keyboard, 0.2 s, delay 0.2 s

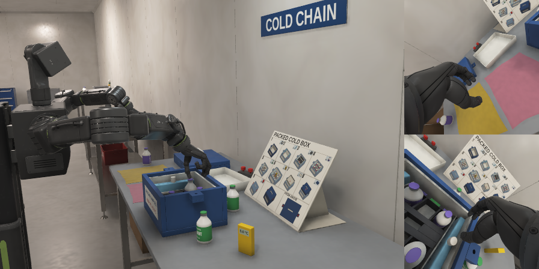R -34 376 1267, 0 100 1, 94 0 35, 38, tips 13 14 104, 20 64 105, 5 65 105, -8 34 55, -18 33 50. L -299 304 1751, 0 100 0, -94 0 -34, 34, tips 12 -16 104, 20 -62 105, 5 -63 105, -8 -34 55, -18 -33 50. Base. Camera 563, -1 18 98, 100 4 0

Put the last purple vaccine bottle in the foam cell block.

R> d7 f3 s36
